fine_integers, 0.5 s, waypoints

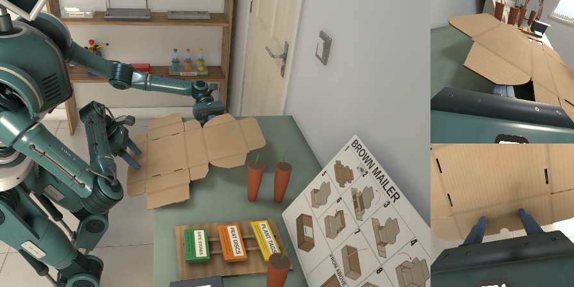R 334 -5 852, 57 -1 -82, -1 -100 0, 70. L 614 104 885, 21 -94 -29, -98 -22 0, 0. Base. Camera 412 -1056 1609, 14 82 -55, 99 -14 5
33421,-525,85153,29930,-143,9388,6992,61410,10364,88549,16033,-12840,11895,0,0,0,0

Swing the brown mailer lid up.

37955,-348,89288,29584,-57,10547,6992,61477,10366,88480,16053,-12830,11911,0,-1,4,1
